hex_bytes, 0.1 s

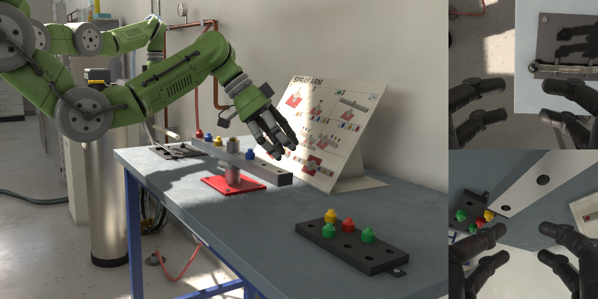R 132 190 822, 61 77 -18, 28 0 96, 34, tips 18 -25 146, 18 25 146, -18 25 146, -18 -25 146. L -243 170 1423, 0 100 -1, 50 -1 -87, 35, tips 19 25 130, 18 -25 131, -18 -25 130, -18 25 130. Base. Camera 328, 0 23 97, 100 -1 0

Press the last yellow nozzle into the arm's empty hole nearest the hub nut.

7767428DB800800800B99800800800800800800800800800800800800800800800800800800BA9800800800800800800800800800800800800800800800
